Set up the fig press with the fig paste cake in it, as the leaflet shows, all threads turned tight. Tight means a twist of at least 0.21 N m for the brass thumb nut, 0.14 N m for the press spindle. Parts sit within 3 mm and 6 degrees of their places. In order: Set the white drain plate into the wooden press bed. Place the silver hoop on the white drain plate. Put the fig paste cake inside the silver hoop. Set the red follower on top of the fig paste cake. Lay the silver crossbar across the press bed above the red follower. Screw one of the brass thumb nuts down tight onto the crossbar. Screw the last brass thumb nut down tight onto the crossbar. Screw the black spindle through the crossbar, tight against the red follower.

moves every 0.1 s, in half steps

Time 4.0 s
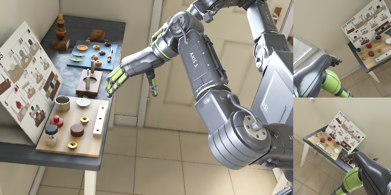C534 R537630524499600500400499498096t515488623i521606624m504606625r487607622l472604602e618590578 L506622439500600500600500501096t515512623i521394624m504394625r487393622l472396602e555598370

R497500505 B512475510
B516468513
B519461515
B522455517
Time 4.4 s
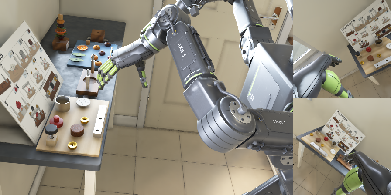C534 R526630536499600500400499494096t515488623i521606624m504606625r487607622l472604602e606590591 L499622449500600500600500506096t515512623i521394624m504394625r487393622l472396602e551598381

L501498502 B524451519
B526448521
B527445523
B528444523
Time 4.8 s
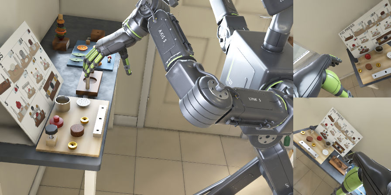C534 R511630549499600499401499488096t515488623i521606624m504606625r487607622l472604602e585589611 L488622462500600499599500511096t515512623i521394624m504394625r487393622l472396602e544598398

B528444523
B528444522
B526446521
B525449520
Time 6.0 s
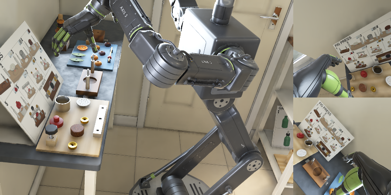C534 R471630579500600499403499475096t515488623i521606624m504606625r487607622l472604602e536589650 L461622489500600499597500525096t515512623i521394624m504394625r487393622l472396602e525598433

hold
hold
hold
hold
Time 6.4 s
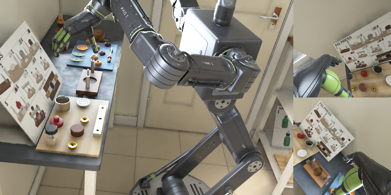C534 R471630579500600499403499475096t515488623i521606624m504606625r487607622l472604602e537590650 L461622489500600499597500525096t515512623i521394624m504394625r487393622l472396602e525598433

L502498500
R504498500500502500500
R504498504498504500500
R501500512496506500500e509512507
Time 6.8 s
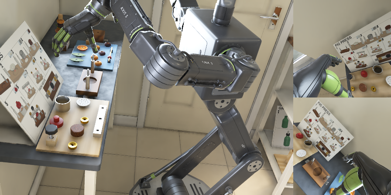C534 R471631579500600499403499476096t515488623i521606624m504606625r487607622l472604602e537590651 L461622488500600499597500525096t515512623i521394624m504394625r487393622l472396602e525598433

R498504518496508500500e509516509
R496506522494508501500e511522511
R496510522492510499500e511528515
R498512522490512499500e511532515
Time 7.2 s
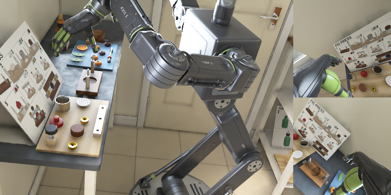C534 R469633585500600492401499484096t515488623i521606624m504606625r487607622l472604602e539596653 L461622489500600499597500525096t515512623i521394624m504394625r487393622l472396602e525598433

R498516522490512499500e511538515
R498520518488512497500e507544513
R495524512488510495500e501548512
R495528507488508495500e495552508
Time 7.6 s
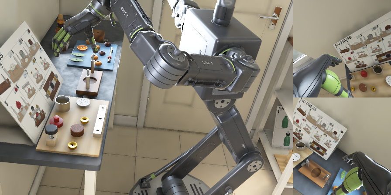C534 R468638589502598483400501492096t515488623i521606624m504606625r487607622l472604602e540605656 L461622488500600499597500525096t515512623i521394624m504394625r487393622l472396602e525598433

R494532497486508495500e493552507
R493532487486506495500e484554503
R494534476488502495500
R493532464490498495500e467556491 Le498500504
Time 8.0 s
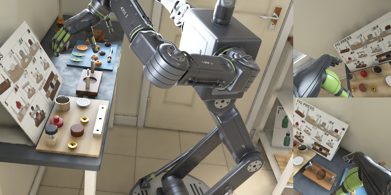C534 R466646585506596472400504495096t515488623i521606624m504606625r487607622l472604602e537618657 L461622489500600499597500525096t515512623i521394624m504394625r487393622l472396602e525598433

R494530454490496495500e461548485
R493526438492492497500e450542482
R494526432496490496500e444536475
R494518432498488498500e443526471
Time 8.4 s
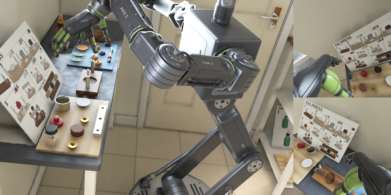C534 R464652572511594468401508489096t515488623i521606624m504606625r487607622l472604602e527627652 L461622488500600499597500525096t515512623i521394624m504394625r487393622l472396602e525598433

R498514430502486500500e443516469
R502510428504486502500e441504465
R502508430506486503500e443496463
R502506436510486505500e444488461
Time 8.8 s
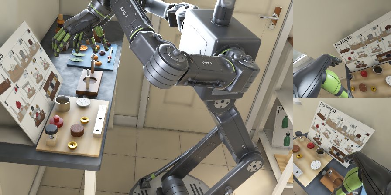C534 R464655557513595472403507479096t515488623i521606624m504606625r487607622l472604602e514628644 L461622488500600499597500525096t515512623i521394624m504394625r487393622l472396602e525598433

R505502441512486505500e449480462
R505500447513486507500e455474464
R504500453515488509500e459472465
R503498462515490511500e463466463
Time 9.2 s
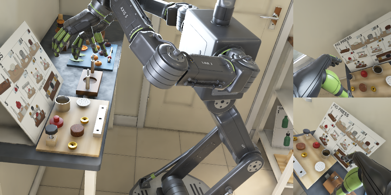C534 R464656546510598484405504470096t515488623i521606624m504606625r487607622l472604602e504623636 L461622488500600499597500525096t515512623i521394624m504394625r487393622l472396602e525598433

R503498470515492509500e469466467 Le498500502
R502496476515494509500e475466472
R500496480513494509500e480470474
R501496486511496509500e484474475
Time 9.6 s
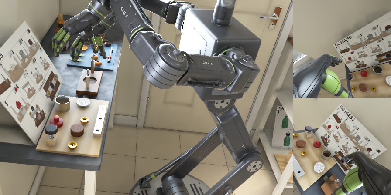C534 R464656542504600495406501465096t515488623i521606624m504606625r487607622l472604602e498615629 L461622488500600499597500525096t515512623i521394624m504394625r487393622l472396602e525598433

R501496490511496507500e488476483
R499496492508498505500e491480485
R501498494504498504500e495488492
R502496498
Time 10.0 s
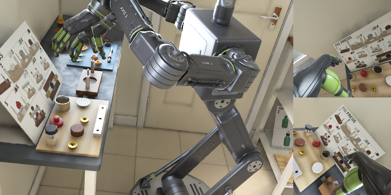C534 R464656541500600500407500464096t515488623i521606624m504606625r487607622l472604602e496611626 L461622488500600499597500525096t515512623i521394624m504394625r487393622l472396602e525598433

hold
hold
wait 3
R506496497
hold
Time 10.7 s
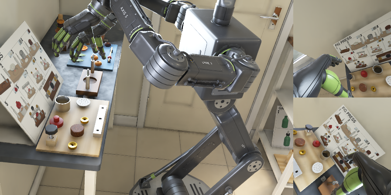C534 R464656541500600500407500464096t515488623i521606624m504606625r487607622l472604602e497611626 L461622488500600499597500525096t515512623i521394624m504394625r487393622l472396602e525598433

R504496498
hold
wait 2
Ri501500500r500495501
Rm501500500r500472499l501485506
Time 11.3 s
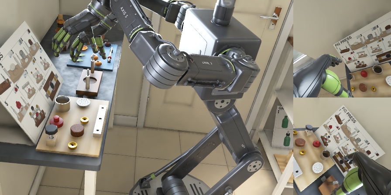C534 R464655541500600500407500464096t515488623i522605624m504606625r487603622l472604602e496611626 L461622488500600499597500525096t515512623i521394624m504394625r487393622l472396602e525598433

Ri502500500m502500500r501440477l505454502
Rr502441452l507437478
Rr505466447l506453454
Rr503492468l504481457
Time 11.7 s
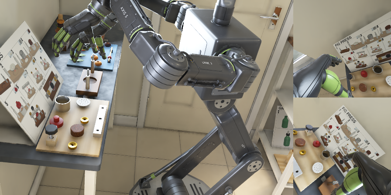C534 R464655541500600500407500464096t515488623i523606624m506606625r490540579l478540583e496611626 L461622488500600499597500525096t515512623i521394624m504394625r487393622l472396602e525598433

Rr500500492l500500479
Rr500500498l501500496
Rt500509501i501488501m500491500r499500497l501500497 L509498489
Rt500512501i501485501m500488500 L525498466
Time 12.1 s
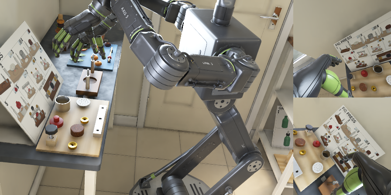C534 R464655541500600499407500464092t515493624i524598626m506601625r490540567l479539561e496611626 L462622487500600499597500525096t515512623i521394624m504394625r487393622l472396602e525598432

R504508498t500513501i500487500m500488500 L541498440
R504532496t500510500i500496500m500489500 L555498421
R503556494500502500500i500497500m500495500 L562498410
R501570492500508500500t500504500m500496500 L562498408e572514427
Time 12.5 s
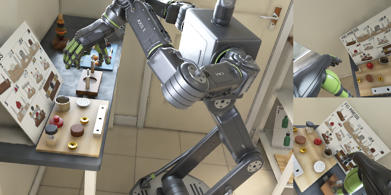C534 R464662540500600500407500464071t515504624i524590625m506590625r490540566l479539560e496614626 L472622472500600500597500525096t515512623i521394624m504394625r487393622l472396602e536602418

R501568488500512500500t500505500i500495500 L560498410
R498548482500516500500t500501500i500499500 L560498410
R496532478500522502500 L562498410
R495528470500528502500 L562498410
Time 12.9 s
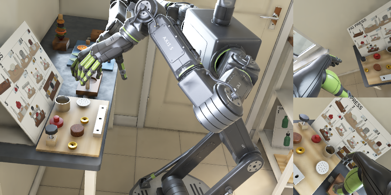C534 R463675536500600500402500479067t515506624i524587625m506589625r490540566l479539560e492620619 L487622450500600499597500525096t515512623i521394624m504394625r487393622l472396602e555606405

R495530466500532502500 L562498410
R493532464500534500500 L560498410
R493532466500534500500 L561498412500500500500
R493532468500532502500 L559498417
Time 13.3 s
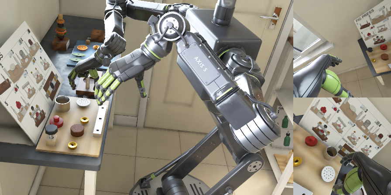C534 R461683528500600500400500505067t515506624i524588625m506589625r490540566l479539560e486624605 L501622430500600500597500525096t515512623i521394624m504394625r487393622l472396602e576611397

R496532474500526502500 L554496425
R499532484500518500500 L541496442
R499528494 L527498465500500500500
R498514500500502500500 L513498487
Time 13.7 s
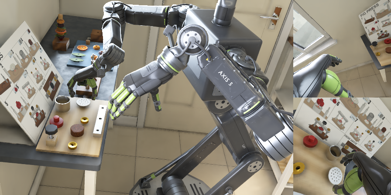C534 R461690524500600500401500516067t515506624i524588625m506589625r490540566l479539560e484629596 L509622418500600500597500525096t515512623i521394624m504394625r487393622l472396602e590614396

hold
hold
R502498502
hold
hold
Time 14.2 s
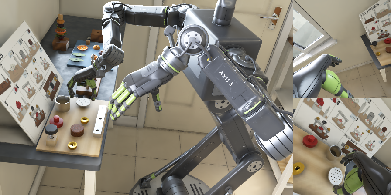C534 R461690524500600500401500516067t515506624i524588625m506589625r490540566l479539560e484629596 L509622418500600500597500525096t515512623i521394624m504394625r487393622l472396602e590614396

R502498504 L502494504
hold
L503496506
R500498504
